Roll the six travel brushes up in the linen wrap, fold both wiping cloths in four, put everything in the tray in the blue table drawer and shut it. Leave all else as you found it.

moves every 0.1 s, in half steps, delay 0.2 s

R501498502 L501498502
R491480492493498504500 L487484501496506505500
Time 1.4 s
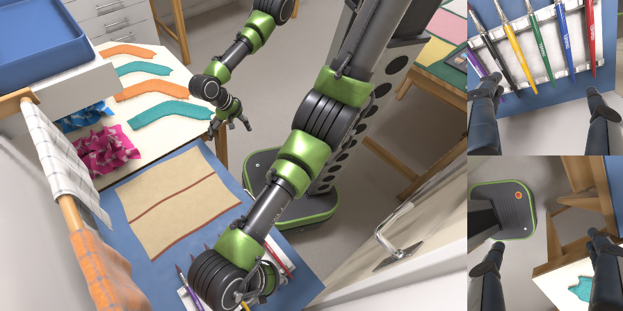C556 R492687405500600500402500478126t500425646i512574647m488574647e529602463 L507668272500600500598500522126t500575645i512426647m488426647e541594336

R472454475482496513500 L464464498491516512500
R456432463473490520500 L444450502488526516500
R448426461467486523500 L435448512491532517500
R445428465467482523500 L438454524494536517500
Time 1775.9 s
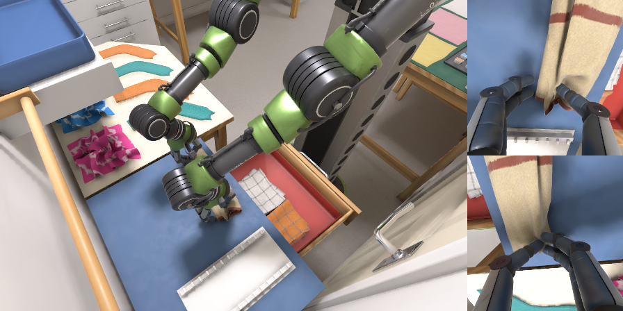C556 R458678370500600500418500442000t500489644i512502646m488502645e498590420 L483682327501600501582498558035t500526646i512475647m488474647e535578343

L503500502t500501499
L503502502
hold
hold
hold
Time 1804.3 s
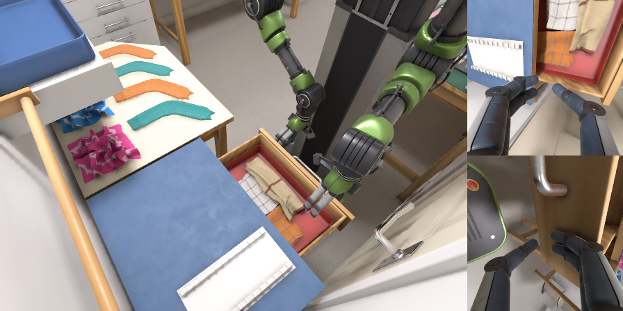C556 R540709403444573461441432458021t500480645i512517646m488517646e520602471 L550662320467591476574541553022t500520646i512481647m488481647e613600388

R462500474497500505500
R462500474497500505500m500503500
R464500475i500504500
R464500475497500505500
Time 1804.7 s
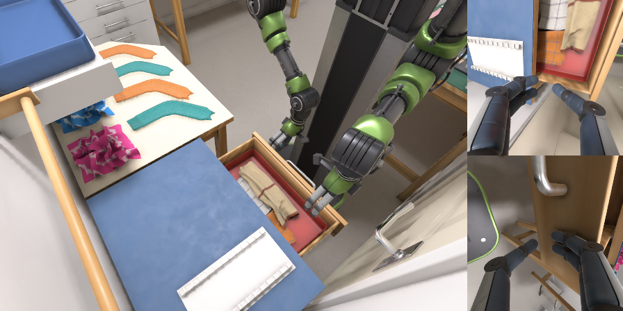C556 R534709398442571459443429459021t500480645i512518647m488518647e523602471 L550662320467591476574541553022t500520646i512481647m488481647e613600388

R464500475
R464500475497500505500
R462500474m500503501
R462500474497500505500
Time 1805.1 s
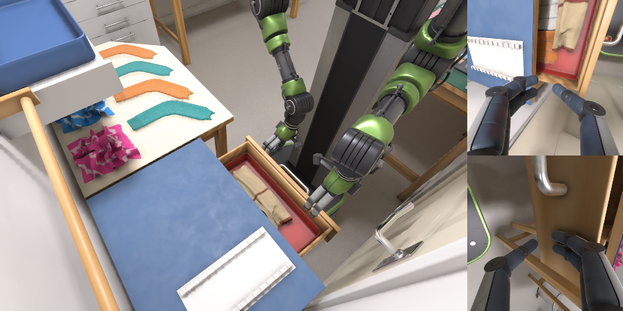C556 R527710394441569458444427460021t500480645i512518646m488518646e525603471 L550662320467591476574541553022t500520646i512481647m488481647e613600388

R462500474495500504500i500504501
R464500475497500505500
R464500475497500505500
R464500475i500503501
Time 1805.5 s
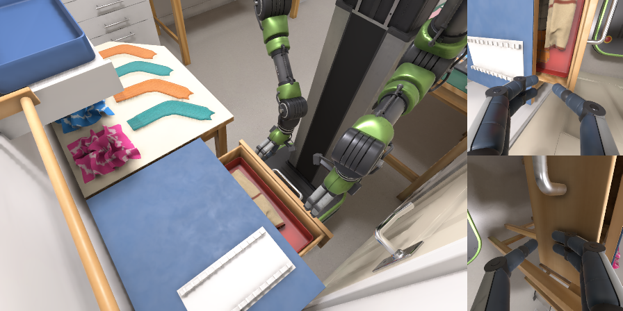C556 R520710389439566456446425461022t500480645i512519646m488519647e527603469 L550662320467591476574541553022t500520646i512481647m488481647e613600388

R464500475498500503500
R464500475498500503500
R462500474497500505500
R462500474497500505500
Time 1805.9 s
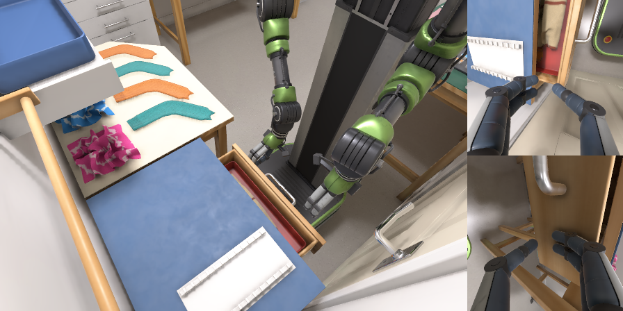C556 R514710384438564455448423462022t500480645i512519646m488519647e529603467 L550662320467591476574541553022t500520646i512481647m488481647e613600388

R463500476497502505500
R464500475497502505500i500502502
R464500475497500505500
R463500476
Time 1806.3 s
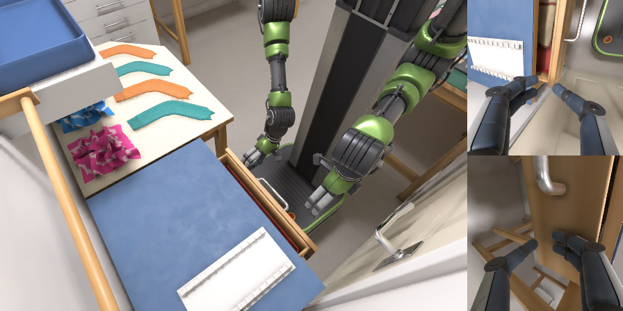C556 R507710379436561454450421464022t500480645i512519646m488519647e530604463 L550662320467591476574541553022t500520646i512481647m488481647e613600388

R464500478498500503500i500503501
R469500481498500503500m500502500
R475500483498500503500i500503500m500501500
R477500484
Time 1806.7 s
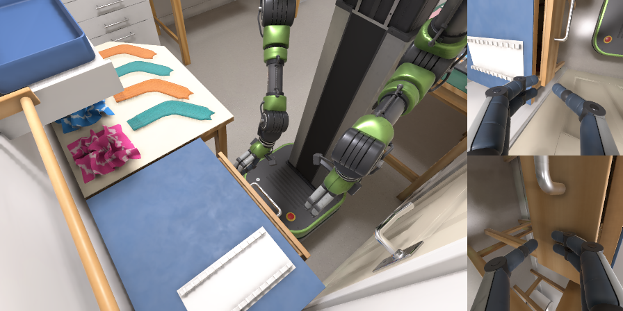C556 R501710375435559453452419465022t500480645i512518647m488519647e531604458 L550662320467591476574541553022t500520646i512481647m488481647e613600388

R482500487499502502500
R487500491499502502500
R492500494i500504501
hold
